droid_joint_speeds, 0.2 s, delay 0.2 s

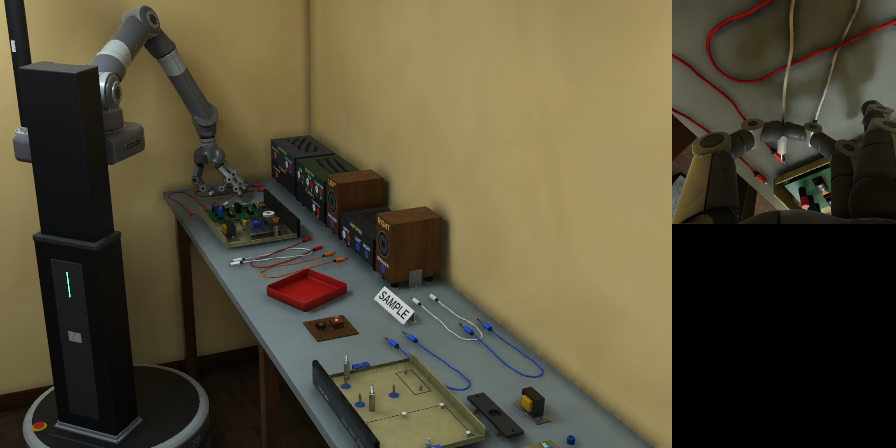R joints -14 62 -24 101 39 28 29, 587 -66 842, 2 -6 -100, 24 -97 6, 0, tips 0 -13 158, 30 107 170, 0 8 160, -30 105 171. Torso joints 921. Base. Camera -2005 -1589 1860, 87 35 -36, 37 -93 0

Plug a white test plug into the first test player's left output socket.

[-0.03, -0.08, -0.04, 0.05, -0.04, 0.05, 0.01, 1.00, 0.000, 0.000, 0.000, 0.000, -0.012, 0.011, 0.000, 0.000, 0.000, 0.000, 0.000, 0.000, 0.001, 0.000, 0.000, 0.00]
